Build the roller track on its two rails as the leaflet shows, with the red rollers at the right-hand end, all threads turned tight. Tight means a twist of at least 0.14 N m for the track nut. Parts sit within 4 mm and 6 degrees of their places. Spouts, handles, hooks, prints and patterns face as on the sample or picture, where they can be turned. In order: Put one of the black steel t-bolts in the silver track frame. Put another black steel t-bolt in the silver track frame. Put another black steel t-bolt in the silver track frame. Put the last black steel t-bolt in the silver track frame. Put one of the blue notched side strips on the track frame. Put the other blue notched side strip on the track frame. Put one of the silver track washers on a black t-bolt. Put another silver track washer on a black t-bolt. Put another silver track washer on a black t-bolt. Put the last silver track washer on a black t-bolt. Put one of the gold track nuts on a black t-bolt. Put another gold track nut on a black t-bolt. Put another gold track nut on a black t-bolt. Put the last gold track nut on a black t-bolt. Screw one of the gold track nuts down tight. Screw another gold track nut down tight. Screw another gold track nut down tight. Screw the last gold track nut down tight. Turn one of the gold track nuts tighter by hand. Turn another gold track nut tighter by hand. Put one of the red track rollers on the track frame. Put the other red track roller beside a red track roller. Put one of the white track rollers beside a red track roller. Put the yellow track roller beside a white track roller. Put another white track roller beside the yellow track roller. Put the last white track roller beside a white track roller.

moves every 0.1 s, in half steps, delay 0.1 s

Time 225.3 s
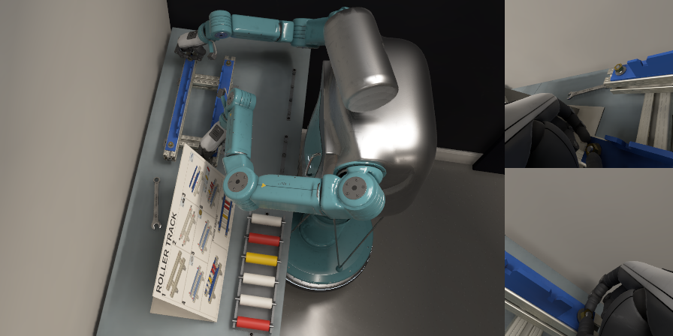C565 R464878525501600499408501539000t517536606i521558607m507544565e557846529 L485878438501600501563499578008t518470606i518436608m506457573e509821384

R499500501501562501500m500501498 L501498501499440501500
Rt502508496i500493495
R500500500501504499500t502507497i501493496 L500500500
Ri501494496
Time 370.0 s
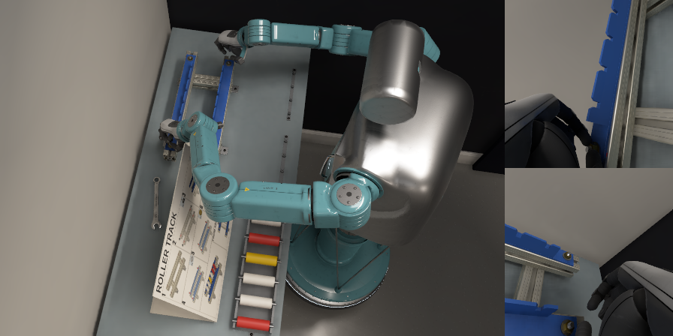C565 R496868521500600500424500565008t517530606i518564608m507543574e585836516 L452878442478595476574500433002t518466606i519443608m506457563e495804371

L499500499500500500500
L499500499507486496500t500503500i500498500e500498503
L499502499522456485500t500503501i500497500
L499500499536428476500t500504500i500496500
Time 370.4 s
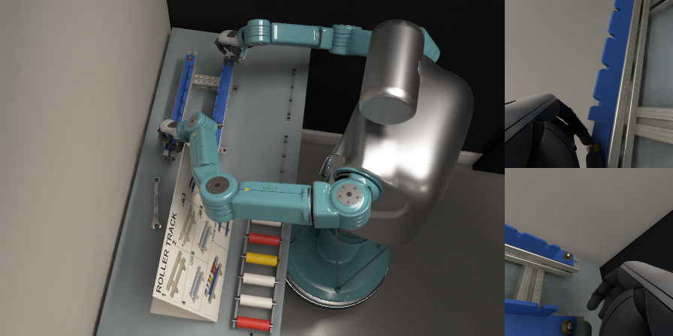C565 R496868521500600500424500565008t517530606i518564608m507543574e585836516 L451878442481595477578501437004t518468606i518441607m506456565e494804371

L501502499539412482500t500502500i500496500m500500502e507524510
L503502497534404490500t499500499i499498500m500500504
L503502500520400496500t499499500i499499500m500500506
L501500499507406501500m500500506e524514574
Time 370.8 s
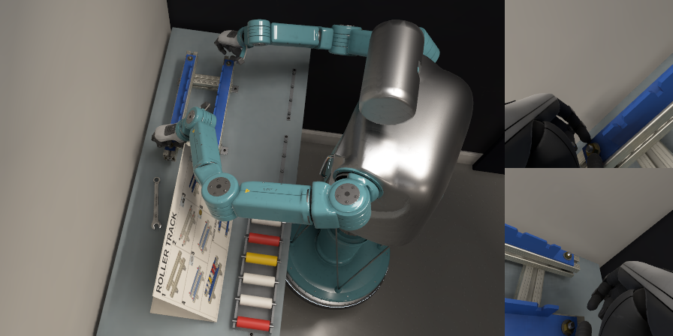C565 R496868521500600500424500565008t517530606i518564608m507543574e585836516 L452878442499600496599500490009t518471606i518437608m506457567e496808373

L503498500501440501500m500500502
Lm500500502
Lm500500502
hold
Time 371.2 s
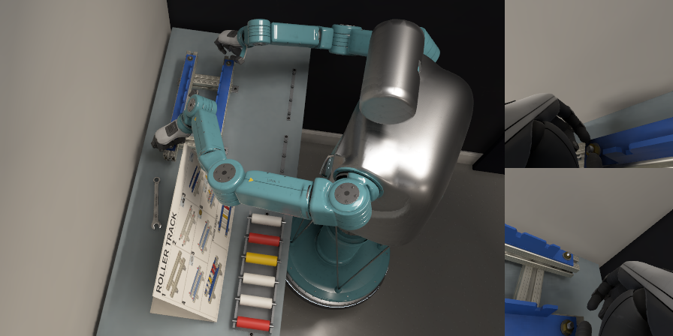C565 R496868521500600500424500565008t517530606i518564608m507543574e585836516 L453878442500600500594500535008t518470607i518437608m506457572e499810383

L501500501499498501500t500497500i500503500
L501500501499490501500t500495500i500505500
L501502501500484500500i501505500
L500502500t500497500i501504500
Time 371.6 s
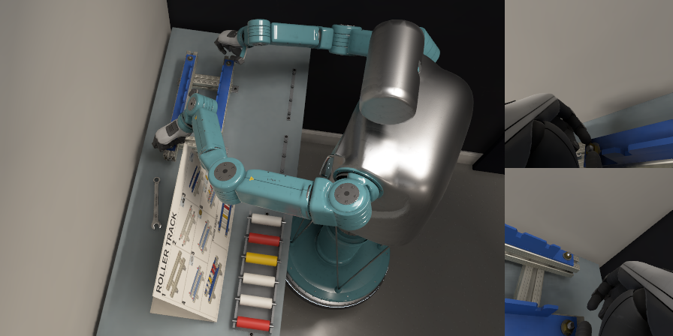C565 R496868521500600500424500565008t517530606i518564608m507543574e585836516 L453878442499600499592501539003t518467607i518440608m506457574e500810385

L500500500500510500500t500501499i500501499
L497500500500550500500t501495496i501506496m500500498
L496500502497588500500t502488493i502512493m500500497e473484423
L497500500486602501500t502486493i503512493m500500497
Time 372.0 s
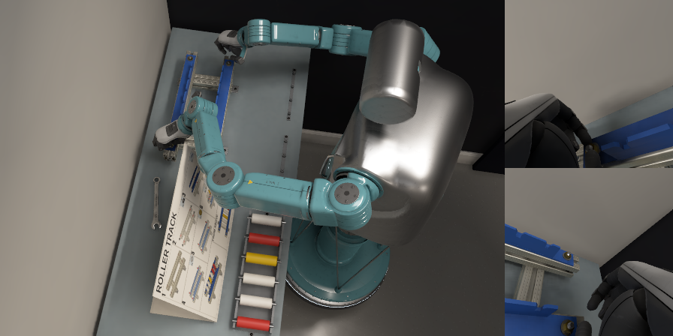C565 R496868521500600500424500565008t517530606i518564608m507543574e585836516 L453878442500600499598500518002t518466606i518442607m506457573e499810381

L497500500473604505500t501485492i502513493m500500497
L499500504462600514500t501486493m500500497e488472478
L500500503458590521500t502487494i495510495m500500497
L499502501472556515500t503488494i494509495m500500497
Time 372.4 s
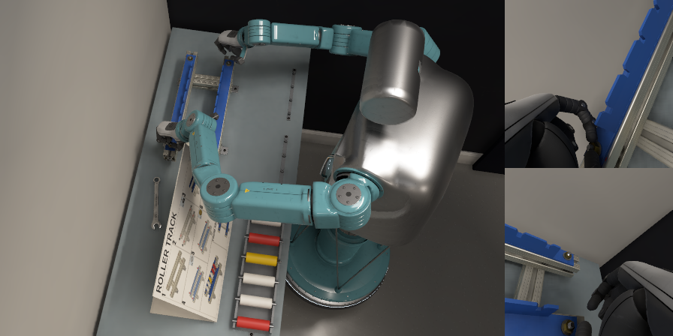C565 R496868521500600500424500565008t517530606i518564608m507543574e586836516 L452878442486597481585502447000t516466606i527444607m506457569e495805371

L499502499t503489494i494508495m500500497
Lt503491495i497508495m500500497
L496502496500498500500i500507496m500500497
Lt503492496m500499498
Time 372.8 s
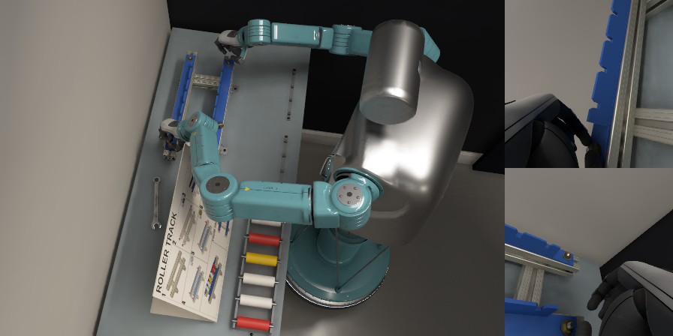C565 R496868521500600500424500565008t517530606i518564608m507543574e586836516 L452877442478595476574500433001t517466606i518442608m506457566e494803371

Lt502493496i501506496m500499498
L497504497500498500500t501495498i500505498m500499499
L499504499497502503500t500498499i500502499m500501500
L497504500496506504500t499500500i501500500m500501501
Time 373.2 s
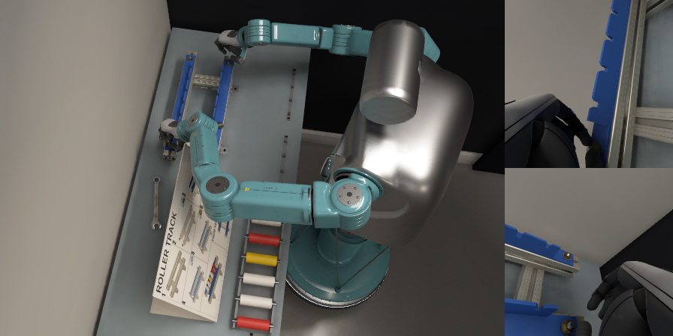C565 R496868521500600500424500565008t517530606i518564608m507543574e585836516 L452877442478594476574500433002t518466606i518442608m506456563e494803371

L496504499500500500500t499502500i500499500
L497502497508486494500t500503500i500497500
L497502497523454484500t500503500
L500500497536426479500t500504500i499496500e504518504
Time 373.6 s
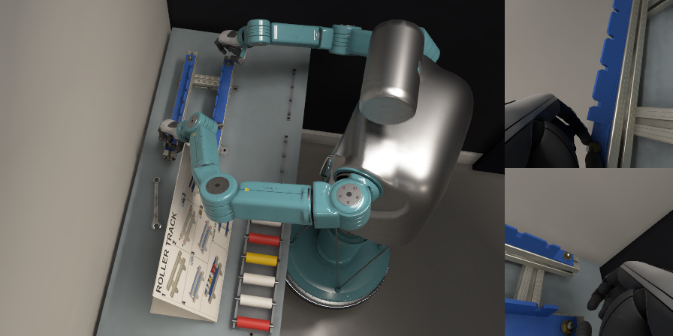C565 R496868521500600500424500565008t517530606i518564608m507543574e585836516 L452878442481596478578501437004t518468606i519440608m506457564e494804371

L501502499539410482500t500501500i499497500m500500504
L501500499534406490500m500500506
L501502499520402496500i500499500m500500506e517520552
L501500499508406500500m500500506
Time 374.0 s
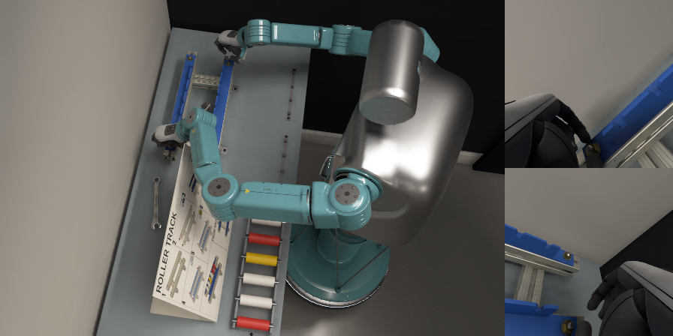C565 R496868521500600500424500565008t517530606i518564608m507543574e585836516 L452878442500600498600500498008t518470606i518437608m506457569e496809373

L503498500501438501500
L503500500
Lm500499501
hold
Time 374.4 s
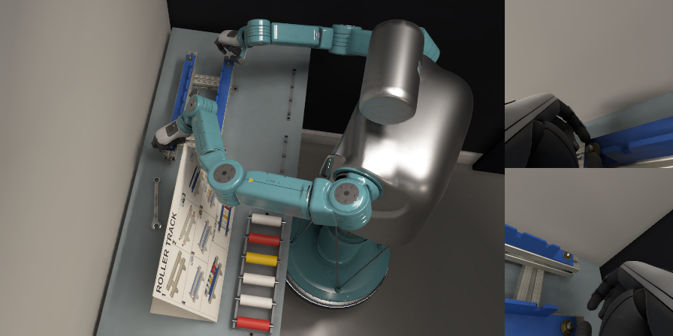C565 R496868521500600500424500565008t517530606i518564608m507543574e585836516 L453878442500600500594500534008t518470606i518437608m506457573e499811383

Lm500500501
hold
hold
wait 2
L501498501500498500500t500495500i500505500
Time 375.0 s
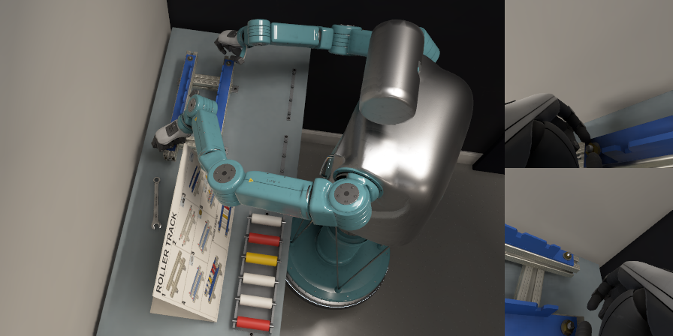C565 R496868521500600500424500565008t517530606i518564608m507543574e585836516 L453878442500600500594500534008t518470606i518437608m506457574e499811383

hold
L500500500500504500500i501505500
L499500499500520500500t500498500i500503500
L499500499499552499500t500500499i500503499
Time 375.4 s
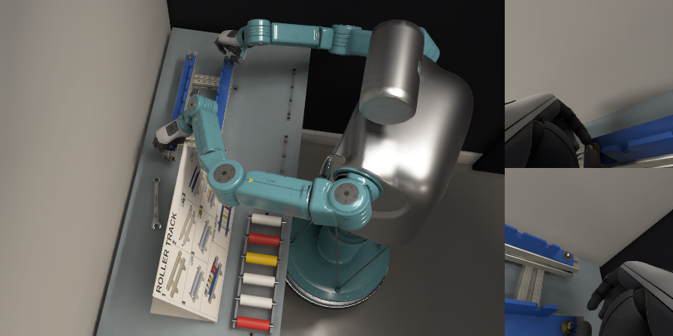C565 R496868521500600500424500565008t517530606i518564608m507543574e585836516 L453878442500600500595500532002t518466606i518441608m506457574e499811383

L497502500496580499500i500503498m500500498e479480431
L497502500485592502500t500498499i501504498
L499500501472592507500t500496498i501504498m500500497
L500500503464588515500
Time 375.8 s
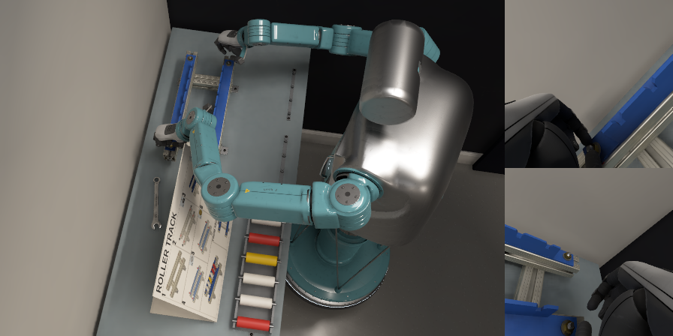C565 R496868521500600500424500565008t517530606i518564608m507543574e585836516 L452878442497600492597501475002t518467606i519442607m507457572e496808373

L500500503463580520500t500495498i501505498m500500497e493476496
L500500500475550515500i501506498
Lt501494497m500500497
Lt500496498i500505498m500500497
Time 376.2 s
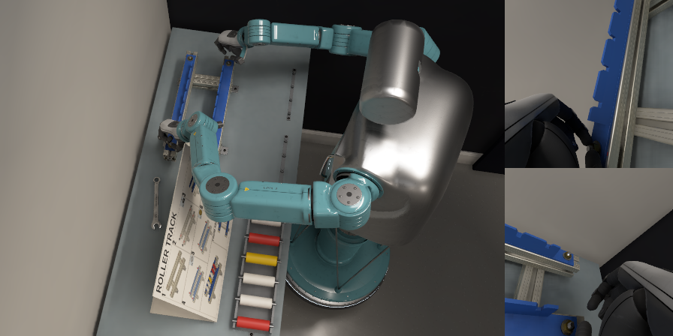C565 R496868521500600500424500565008t517530606i518564608m507543574e586836516 L452877442479595476575500434001t518466606i519443608m507457569e494803371

L499502499500500500500t500495498m500500497
Lt500496498i500504498m500500497
Li501504498m500500497
Li500503499m500500499
L500502500499504501500t500499500i500501500m500500501
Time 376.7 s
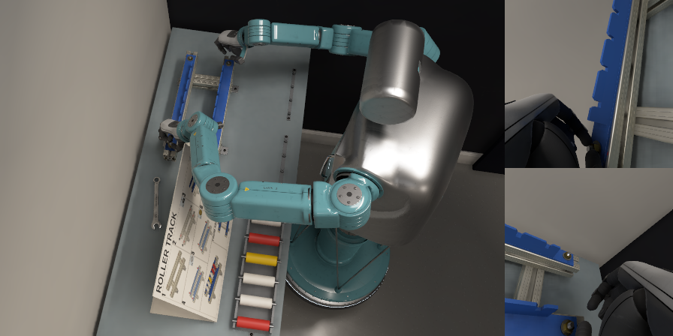C565 R496868521500600500424500565008t517530606i518564608m507543574e585836516 L452877442478595476575500434001t518466606i518443608m507457566e494803371

L500502500497506503500t500501500i500499500m500500502
L499502499500500500500t500502500
L499502499507486496500t500503500i500498500
L499500499522456485500t500503500i500497500
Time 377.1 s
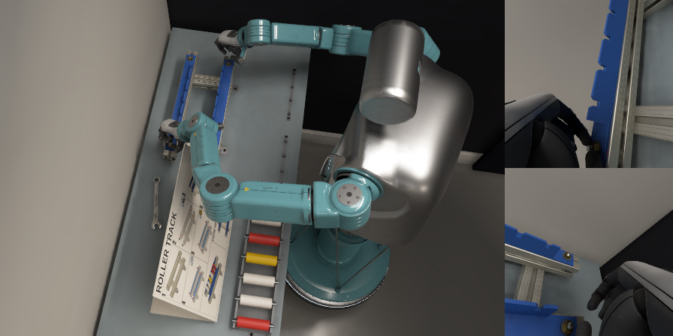C565 R496868521500600500424500565008t517530606i518564608m507543574e585836516 L452878442477594476574500432003t518467606i518442608m507457566e494803371

L501500499536428479500t500503500i499496500e506518503
L501500499539412482500t500501500i499496500m500500503
L501500499534404490500m500500505
L501502499518400498500t500499500m500500506e518520555
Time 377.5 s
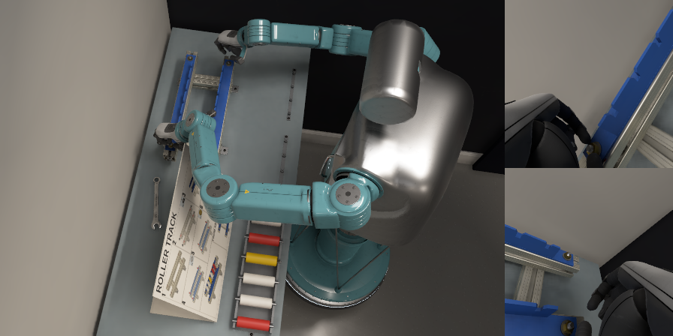C565 R496868521500600500424500565008t517530606i518564608m507543574e586836516 L452878442497600492596501473008t518471606i518438608m507457567e496807371

L503500500507406501500
L501498501501440501500m500500503
L503500500
hold
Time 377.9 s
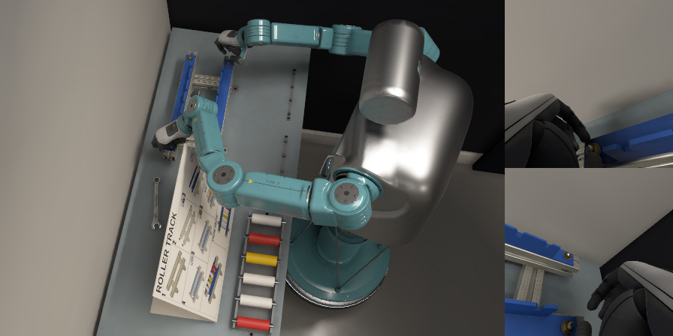C565 R496868521500600500424500565008t517530606i518564608m507543574e585836516 L453878442500600500595500531008t518470606i518436608m507457573e499811383

hold
L499500501500490500500t500497500i501503500
L499500501500482500500t500495500i501505500
L500500500500490500500i501505500
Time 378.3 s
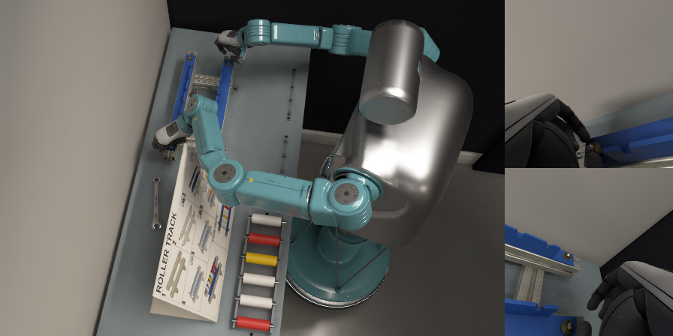C565 R496868521500600500424500565008t517530606i518564608m507543574e585836516 L453878442500600500593500538007t518469606i518437608m507457574e500811384

L499500499500510500500i500505500
L496500499500552500500t500500499i500503498
L496500499497588500500t500499498i500503498m500500499e472482422
L497500500486604501500t500496498i501504498m500500498
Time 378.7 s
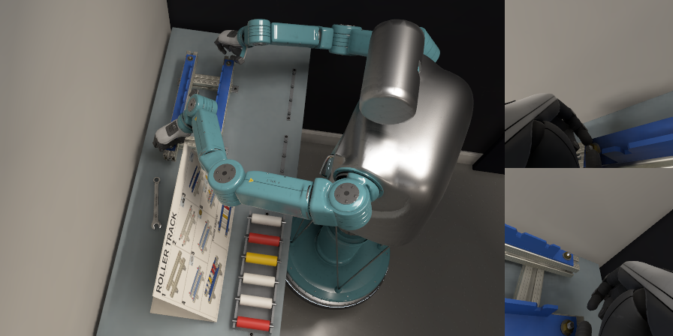C565 R496868521500600500424500565008t517530606i518564608m507543574e585836516 L453878442500600500594500535002t518466607i518441608m507457574e499811381

L499500501473604505500t500494498m500500497
L500500503462600514500t500494497i501505498m500500497e488474478
L500500503458590521500t500493497m500500497
L500500500472556515500t500492496i501506497m500500497
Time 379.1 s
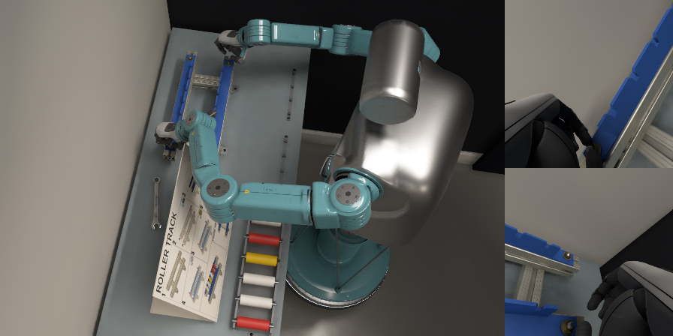C565 R496868521500600500424500565008t517530606i518564608m507543574e586836516 L452878442491598484589501455002t518467606i519443607m507457571e495806371

L499500499489520506500
L497502497499504501500t500491496i501507497m500500497
Li501508497
Lt500490495m500500497
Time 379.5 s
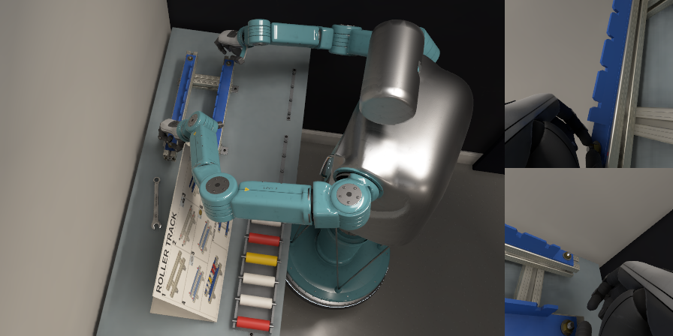C565 R496868521500600500424500565008t517530606i518564608m507543574e585836516 L452877442478595476575500434001t518466606i519443607m507457568e494804371

Lt500492496i501506497
L499502499499504501500t500497499i500502499m500500501
L499502499497506503500t500501500i500499500
L499502499500500500500t500502500i500498500
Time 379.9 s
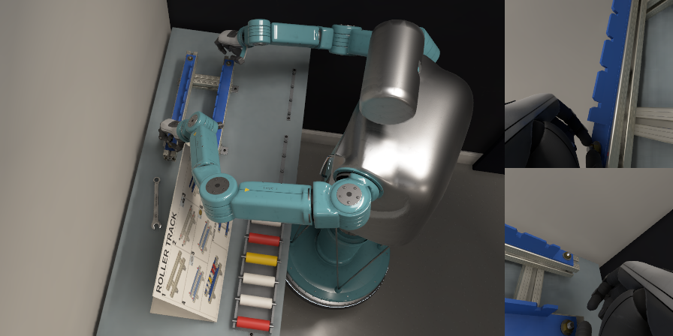C565 R496868521500600500424500565008t517530606i518564608m507543574e585836516 L452877442478595476574500433001t518466607i518443608m507457565e494804370

L499502499505486494500t500503501i500497500
L499502499522456485500t500503501i500497500e503508503
L500502497536428479500t500503500i500497500
L500500497539412482500t500501499i500497500m500500504
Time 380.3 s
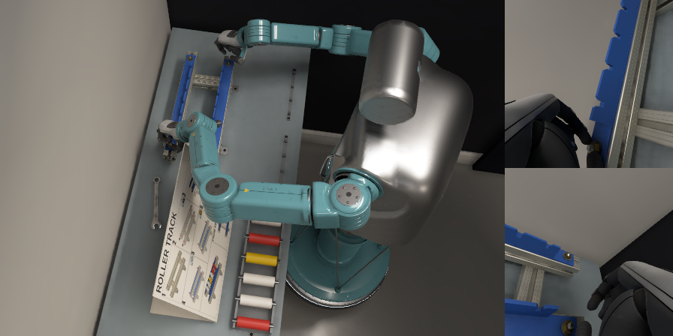C565 R496868521500600500424500565008t517530606i518564608m507543574e585836516 L452878442485597480582501443005t518469607i518440607m507457567e495804371

L503500497534404490500i499498500m500500505e512524525
L501500499520400496500m500500505
L503500500508406500500t499500500m499500504
L504502501501440501500
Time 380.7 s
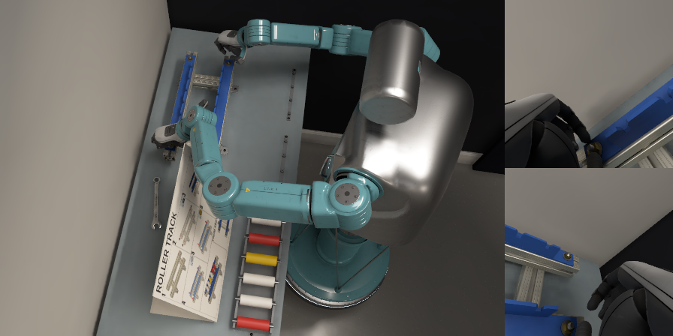C565 R496868521500600500424500565008t517530606i518564608m507543574e586836516 L452878442500600498600500499008t518470606i518437608m507457571e497809376

L501500501499478501500
Lm500499501
L500500500
L501500501500500500500t500497500i500503500
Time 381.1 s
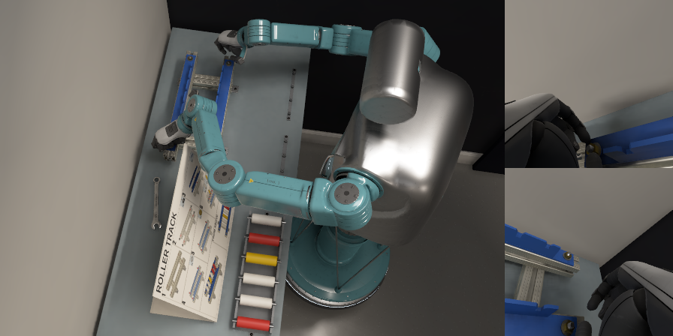C565 R496868521500600500424500565008t517530606i518564608m507543574e586836516 L453878442500600500594500535008t518470606i518437608m506457574e500811383

L501500501500492500500t500495500i500505500
L500500500500486500500
L500500500500492500500t500497500i500504500
L499500501500510500500t500501499i500501499
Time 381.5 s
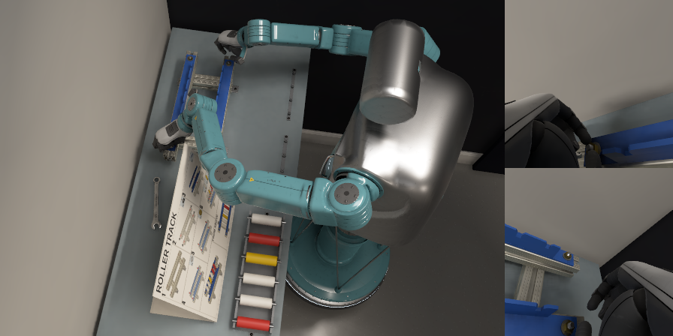C565 R496868521500600500424500565008t517530606i518564608m507543574e586836516 L453878442500600500592500539003t517466607i518440608m506456574e500811385

L497500500500550500500t501495496i501507496m500500498e478488453
L496500499497586500500t502489493i503512492m500500497
L496500499486602501500t502486493i503513493m500500497
L499500501473602505500m500500497e484474455
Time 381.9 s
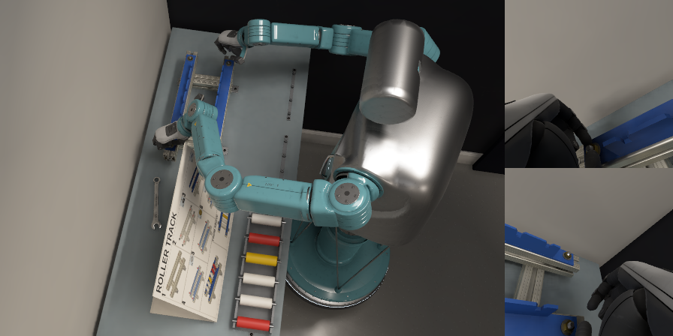C565 R496868521500600500424500565008t517530606i518564608m507543574e586836516 L453878442500600499600500508002t518467606i519443607m506456573e497809376

L499500504462598514500i501512494m500500497
L500500503460590523500t501487493i502511494m500500497
L500500500474556517500t501488494i502510495m500500497
L499502499489520506500t500490495i501508496m500500497
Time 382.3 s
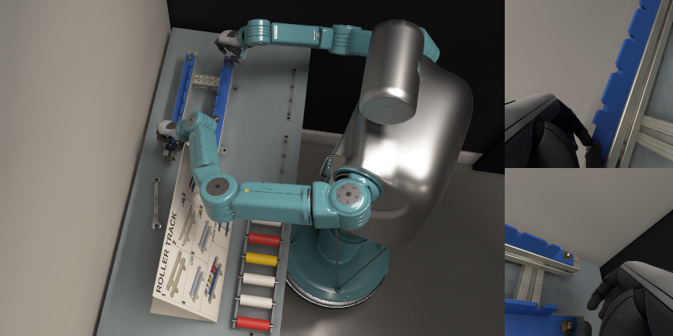C565 R496868521500600500424500565008t517530606i518564608m507543574e585836516 L452878442483596479581501441002t518467607i518443607m506456569e495805371

Lt500493496i501506497m500500497
Lm500500497
Lt500494497i501505498
L499502499499504501500t500498499i500502499m500500501
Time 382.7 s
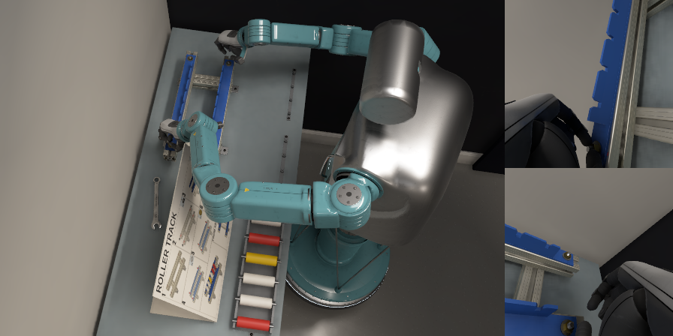C565 R496868521500600500424500565008t517530606i518564608m507543574e585836516 L452877442478595476575500434002t518467607i519443607m506456565e494804371

L499502499497508503500t500501500i500499500m500500502
L499502499500500500500t500502500
L499502499507486496500t500503500i500498500e500498503
L500500500522456485500t500503501i500497500
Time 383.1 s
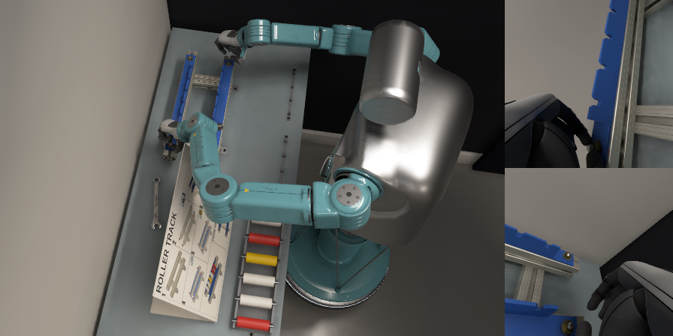C565 R496868521500600500424500565008t517530606i518564608m507543574e585836516 L451878442478594476574500433004t519468607i519442607m506456566e494804370

L500500497536428479500t500503500i500496500
L501502496539412482500t499501500i499496500m500500503e507524510
L500500497534406490500m500500505
L501500501520400496500t499499500m500500506
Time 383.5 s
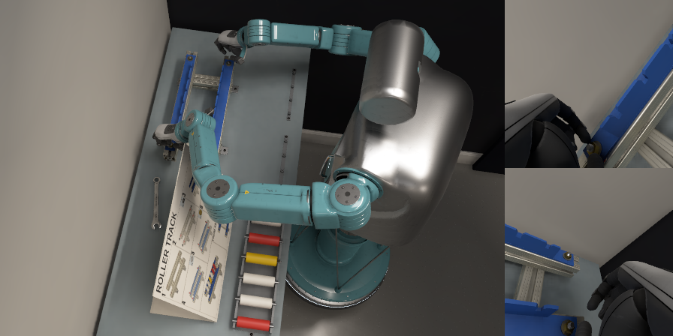C565 R496868521500600500424500565008t517530606i518564608m507543574e585836516 L452878442498600494598501481009t518471607i518438607m506456568e495807371

L504502501508406500500m500500502
L504500501501440501500m500500502
Lm500500502
L499498499499496501500
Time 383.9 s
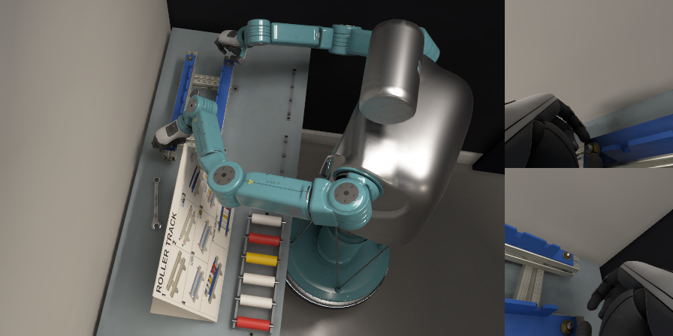C565 R496868521500600500424500565008t517530606i518564608m507543574e585836516 L453878442500600500594500534008t518470607i518437607m506457572e499812382

L500500500m500500502
Li500500501
L501500501500500500500t500497500i500502501
L501500501501490499500t500495499i500505500e502494513
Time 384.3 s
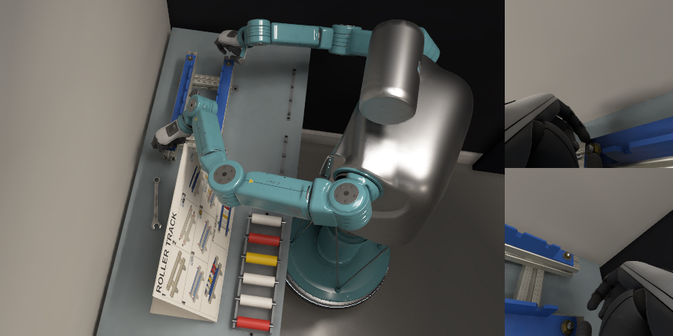C565 R496868521500600500424500565008t517530606i518564608m507543574e585836516 L453878442499600500594501535008t518470607i518436608m506457574e500812383

L501500501501482499500i501505500
L499500501500490500500t500497500i501505500
L500500500500510500500t500501499i500501499
L497500500500550500500t500499499i500503498m500500499
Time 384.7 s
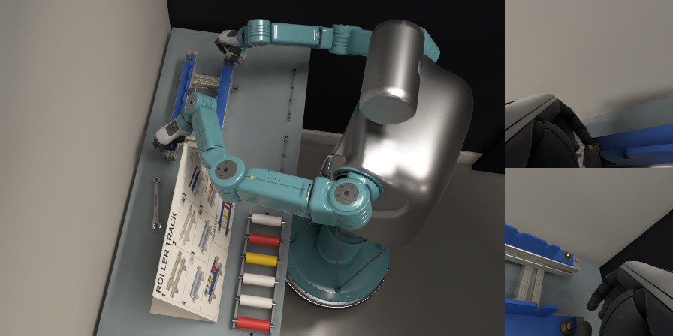C565 R496868521500600500424500565008t517530606i518564608m507543574e585836516 L453878442500600500591500542002t517466606i518441608m506457574e500811386

L496502499497588500500t501497498i501504497m500500497
L497500500486604501500e476478429
L497500500473604505500t500495498i501504499m500500497
L499500501462600514500i501505498m500500498
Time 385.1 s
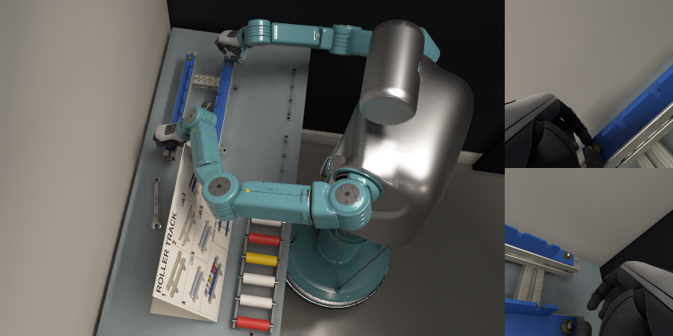C565 R496868521500600500424500565008t517530606i518564608m507543574e586836516 L452878442498600493598501480002t519467606i519442607m506457572e496809373

L499500501458590521500t499494497i501506498m500500498e493472493
L497500500471556517500m500499498
Lt498492496i501508496m500500498
L496500496499504501500m500500497
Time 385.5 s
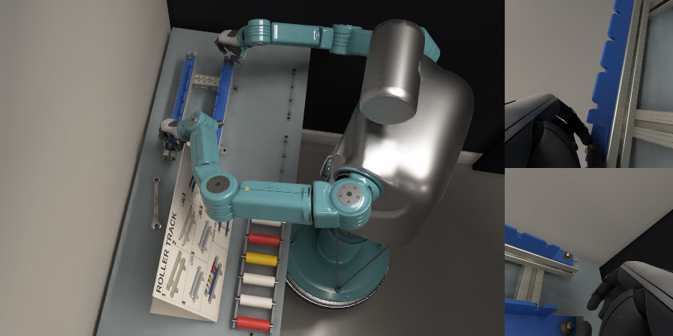C565 R496868521500600500424500565008t517530606i518564608m507543574e586836516 L452878442479595476575500434003t520467606i519442608m506456569e495804371

Lt497491496i501509496m500500497
Lt498490495i502509495
Lt498492496i501507496
L494500495497504503500t499497499i500503499m500500501
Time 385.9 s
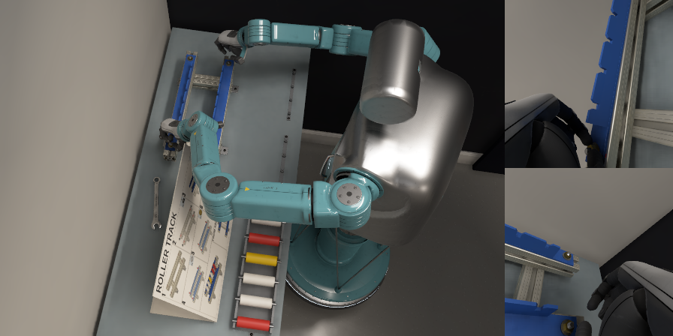C565 R496868521500600500424500565008t517530606i518564608m507543574e586836516 L452878442479595476575500433003t520467607i519442608m506456566e495804371

L496500496496506504500t500501500i499499500
L494500495499500501500t500502500i500498500
L494500495505486494500t500503500i500497500
L497502497522456485500t500503501i500497500
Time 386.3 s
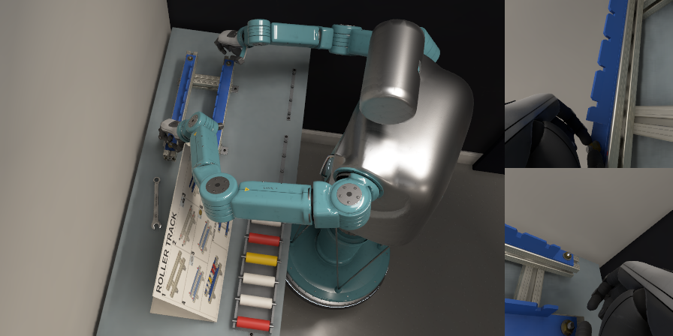C565 R496868521500600500424500565008t517530606i518564608m507543574e586836516 L452878442477594475573500432004t520468606i518441608m506456567e494803371

L499502499536428479500t500502500i500496500m500500501
L501502499539412482500t499500500m500500504e507522510
L503500497534404490500t498500499m500500505
L501500499520400496500m500500505
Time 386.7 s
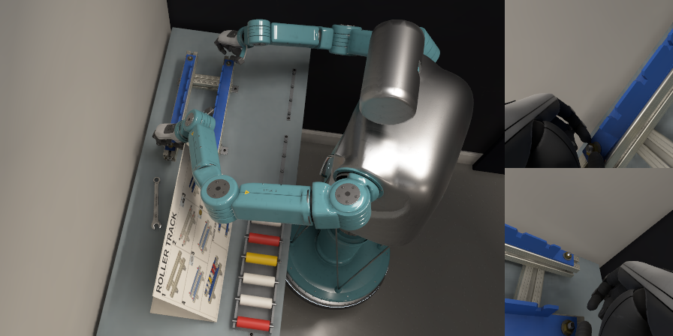C565 R496868521500600500424500565008t517530606i518564608m507543574e586836516 L452878442497600491596500472008t520470607i518437608m506456568e496807371

L503500500508406500500
L504500501501440501500t499500500i499500499m500500502e516504556
L503500500499478501500
Lm500500501
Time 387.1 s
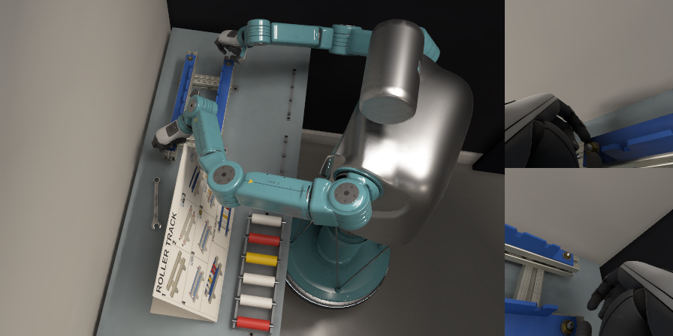C565 R496868521500600500424500565008t517530606i518564608m507543574e585836516 L453878442500600500594500534008t518470606i518436608m506456573e499811382

hold
L500496503
L499480501
L500462500
